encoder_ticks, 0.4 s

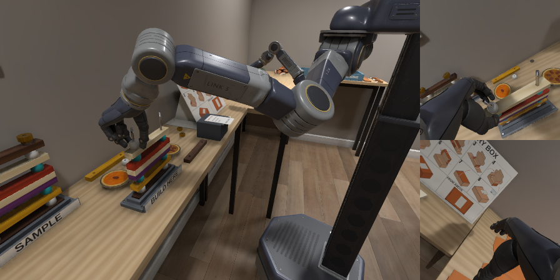R joints 31 45 -22 89 34 -91 -18, 581 -266 145, 6 0 -100, 93 35 6, 96, tips 15 -12 123, 21 106 124, 4 106 125, -13 107 122, -28 104 102. L joints 85 76 -49 47 77 -80 -29, 411 686 175, 4 -17 -98, -96 -27 0, 30, tips 15 -25 124, 24 -70 125, 6 -70 125, -10 -40 59, -22 -40 53. Torso joints 603. Base. Camera 0 954 412, 52 -73 -44, -81 -59 2
2403,2561,1801,3058,2433,1008,1844,96,15,-12,123,21,106,124,4,106,125,-13,107,122,-28,104,102,3013,2910,1491,2581,2927,1134,1723,30,15,-25,124,24,-70,125,6,-70,125,-10,-40,59,-22,-40,53,603,0,0,2048

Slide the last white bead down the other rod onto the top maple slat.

2403,2560,1801,3059,2433,1009,1843,96,15,-12,123,21,106,124,4,106,125,-13,107,122,-28,104,102,3022,2918,1472,2601,2937,1140,1754,34,15,-22,124,24,-70,125,6,-71,126,-10,-40,65,-21,-39,59,604,0,0,2048
